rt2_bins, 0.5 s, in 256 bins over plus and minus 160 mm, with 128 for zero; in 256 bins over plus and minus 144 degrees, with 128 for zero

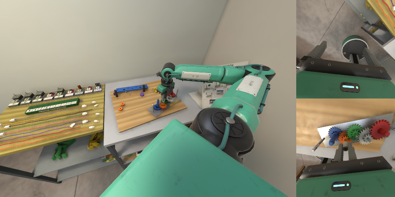R 374 -487 110, 0 1 -100, -13 -99 -1, 15. L 534 299 267, 0 0 -100, 0 -100 0, 110. Base. Head -46 44. Camera 111 -59 584, 50 -51 -70, -72 -70 0

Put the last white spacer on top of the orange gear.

0 128 128 108 128 128 128 255 128 128 128 128 128 128 0 128 128 128 128 128
